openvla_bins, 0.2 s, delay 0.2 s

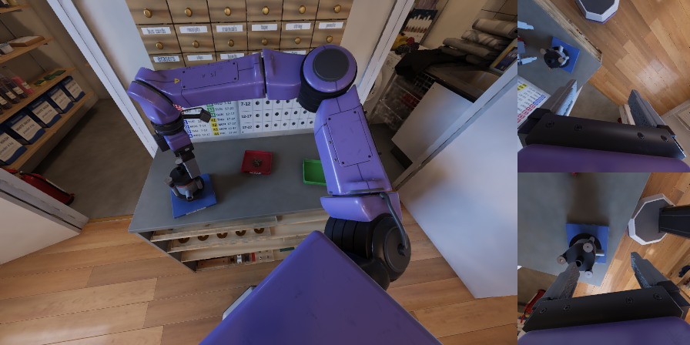R -213 -30 516, 0 64 77, 61 61 -51, 94. L -445 -53 233, 0 64 77, -77 49 -41, 94. Base. Head -40 50. Camera 630, 0 -64 -77

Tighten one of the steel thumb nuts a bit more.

done
